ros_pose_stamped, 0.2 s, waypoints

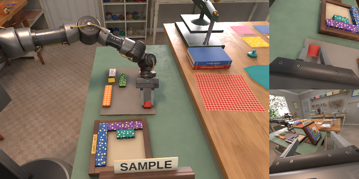R 429 -382 292, 76 65 -7, 65 -75 12, 110. L 669 366 35, 14 -70 -70, -98 -19 0, 36. Base. Camera 708 -221 681, -13 71 -69, 98 17 0
right_pose: {position: {x: 0.4286, y: -0.3819, z: 0.2924}, orientation: {x: -0.669, y: -0.296, z: -0.653, w: 0.198}}
right_gripper: {position: 0.1100}
left_pose: {position: {x: 0.6693, y: 0.3656, z: 0.0352}, orientation: {x: 0.711, y: -0.586, z: 0.299, w: 0.248}}
left_gripper: {position: 0.0364}
base: {forward: 0.0000, left: 0.0000, turn_left: 0.000}

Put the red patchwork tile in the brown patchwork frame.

right_pose: {position: {x: 0.4285, y: -0.3819, z: 0.2925}, orientation: {x: -0.669, y: -0.296, z: -0.653, w: 0.198}}
left_pose: {position: {x: 0.6693, y: 0.3656, z: 0.0552}, orientation: {x: 0.712, y: -0.586, z: 0.298, w: 0.248}}
left_gripper: {position: 0.0267}
base: {forward: 0.0011, left: 0.0000, turn_left: 0.000}
